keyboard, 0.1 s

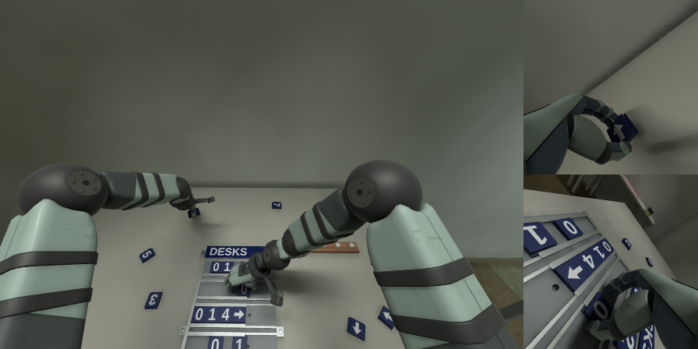R -59 616 223, 0 100 0, -100 0 0, 47, tips 12 9 105, 20 69 105, 5 69 106, -8 34 55. L -274 573 486, 0 100 0, 44 0 -90, 32, tips 13 -16 104, 20 -61 106, 6 -60 106, -8 -34 50. Base. Camera 642, 0 62 78, 100 0 0

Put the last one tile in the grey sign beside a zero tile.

R> r6 w1 L> d18 r2 s12 e8 x15
